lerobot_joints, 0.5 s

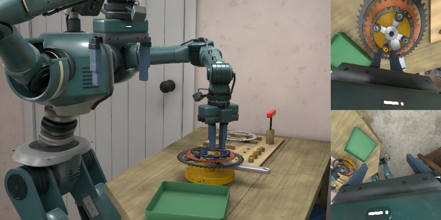R joints 147 57 -128 83 -63 106 -138, 436 -400 1206, 0 1 -100, -39 -92 0, 110. L joints 96 12 -101 76 99 -82 -154, 510 18 965, 0 0 -100, 60 80 0, 23. Torso joints 403. Base. Camera 945 -1261 1339, -42 89 -20, 90 43 1
{"right_j1.pos": 146.5, "right_j2.pos": 56.9, "right_j3.pos": -127.7, "right_j4.pos": 82.7, "right_j5.pos": -63.4, "right_j6.pos": 105.9, "right_j7.pos": -137.6, "right_grip.pos": 100, "left_j1.pos": 96.4, "left_j2.pos": 12.0, "left_j3.pos": -100.8, "left_j4.pos": 75.8, "left_j5.pos": 98.6, "left_j6.pos": -82.5, "left_j7.pos": -153.8, "left_grip.pos": 21, "t1.pos": 403.4, "forward.pos": 0.0, "left.pos": 0.0, "turn_left.pos": 0.0}

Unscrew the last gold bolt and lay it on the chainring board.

{"right_j1.pos": 146.5, "right_j2.pos": 57.1, "right_j3.pos": -127.7, "right_j4.pos": 82.9, "right_j5.pos": -63.5, "right_j6.pos": 105.8, "right_j7.pos": -137.5, "right_grip.pos": 100, "left_j1.pos": 95.1, "left_j2.pos": 11.9, "left_j3.pos": -102.0, "left_j4.pos": 75.8, "left_j5.pos": 97.7, "left_j6.pos": -80.7, "left_j7.pos": -153.8, "left_grip.pos": 18, "t1.pos": 404.4, "forward.pos": 0.0, "left.pos": 0.0, "turn_left.pos": 0.0}
